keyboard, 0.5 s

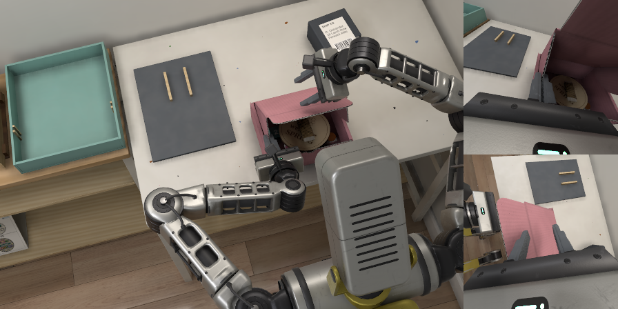R 94 1171 728, -55 83 13, -20 -28 94, 47. L 11 1313 674, -22 40 89, 97 0 24, 2. Base. Camera 1446, -6 90 44, 100 6 0

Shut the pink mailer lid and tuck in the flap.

R> d3 f36 s22 q1 L> x2
